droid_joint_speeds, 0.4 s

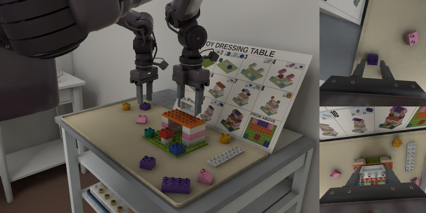R joints 107 4 -122 72 -65 25 -20, 552 -23 105, 0 0 -100, -3 -100 0, 63. L joints 99 29 -125 68 -64 18 53, 592 254 44, 0 0 -100, -98 -21 0, 42. Torso joints 685. Base. Camera -60 -610 422, 60 72 -35, 77 -64 0

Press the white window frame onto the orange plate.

[-0.03, 0.00, -0.01, -0.01, 0.02, -0.02, 0.00, 0.52, -0.09, -0.02, 0.00, -0.05, 0.06, -0.03, 0.00, 0.62, 0.000, 0.000, 0.000, 0.000]
